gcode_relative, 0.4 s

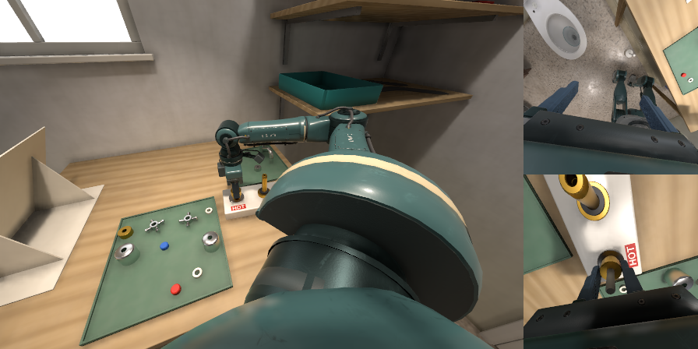R 367 -415 897, 0 0 -100, -67 74 0, 36. L 307 281 1163, 0 0 -100, 0 -100 0, 110. Base. Head -61 38. Camera 72 -75 1309, 39 -69 -61, -87 -49 0

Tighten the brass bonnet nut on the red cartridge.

T1 G91 G1 X0.0 Y0.0 Z0.0 A0.0 B0.0 C-0.2 S51.1
